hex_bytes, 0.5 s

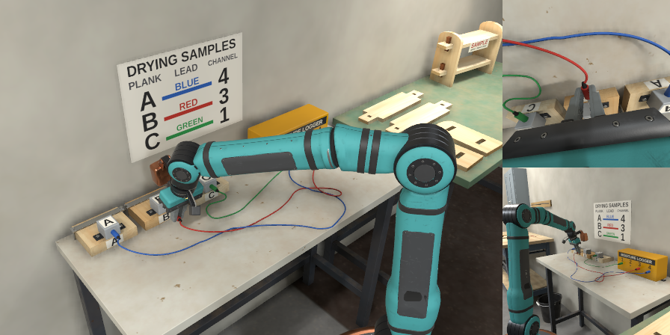R -200 858 1064, -21 94 25, -75 0 -66, 12. Camera 919, 0 55 84, 100 -1 0

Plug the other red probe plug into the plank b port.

7B480082180982B807FF2
